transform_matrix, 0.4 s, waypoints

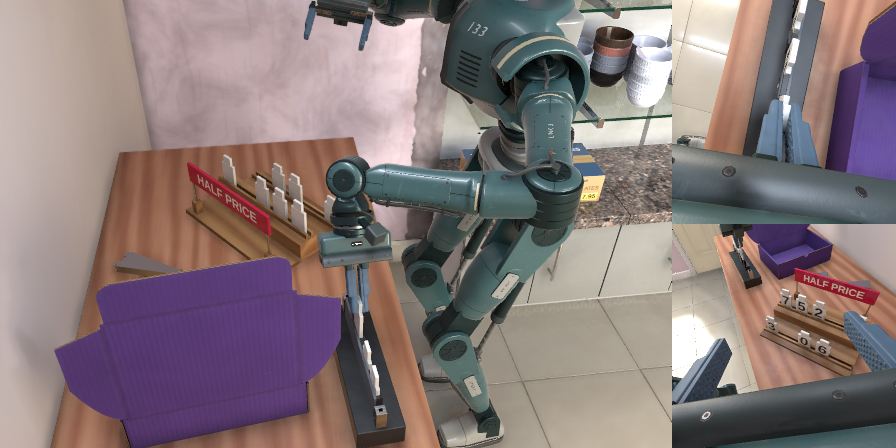R 377 -118 327, 32 85 -43, 95 -29 14, 110. L 428 510 141, -2 44 -90, 100 4 0, 5. Base. Camera 578 1291 925, -11 -78 -61, -99 14 0
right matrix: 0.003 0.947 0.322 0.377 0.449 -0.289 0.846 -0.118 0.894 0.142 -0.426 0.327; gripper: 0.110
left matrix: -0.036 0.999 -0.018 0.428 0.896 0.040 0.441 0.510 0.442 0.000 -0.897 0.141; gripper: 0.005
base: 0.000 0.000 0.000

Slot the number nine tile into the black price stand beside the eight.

left matrix: -0.033 0.999 -0.015 0.428 0.897 0.036 0.440 0.509 0.441 0.001 -0.898 0.114; gripper: 0.000
